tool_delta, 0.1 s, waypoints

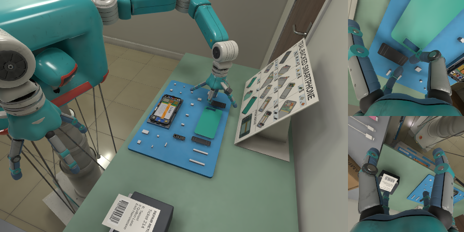R -230 368 256, 0 100 0, 59 0 81, 126, tips 0 -73 123, 72 0 123, 0 72 123, -72 0 123. L 193 548 658, -2 100 -3, -48 -4 -87, 22, tips 0 18 112, 96 0 109, 0 -17 111, -96 0 109. Camera 592, 4 70 71, 100 -6 0

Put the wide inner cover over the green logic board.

R501500500500500500500 L513488508501500492513t500506500i500500500m500493500r500500500
